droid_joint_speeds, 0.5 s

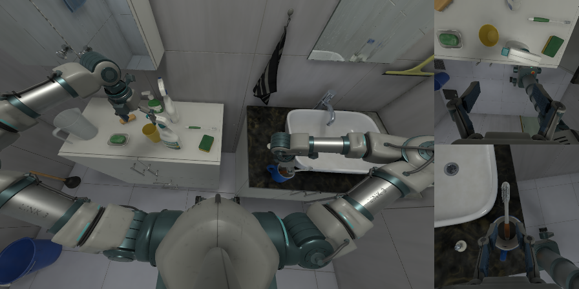R joints 133 53 -135 140 -84 99 -4, 293 -334 987, -11 -53 -84, -99 16 2, 36. L joints -18 132 35 107 129 -85 36, 417 308 1160, 0 0 -100, 0 -100 0, 96. Torso joints 342. Base. Camera 79 1 1625, 45 1 -89, 2 -100 0

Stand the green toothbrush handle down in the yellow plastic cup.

[0.19, -0.22, 0.26, -0.13, 0.45, 0.09, -0.01, 0.62, 0.01, 0.00, 0.00, 0.00, 0.01, -0.01, 0.00, 0.00, -0.003, 0.000, 0.000, 0.000]
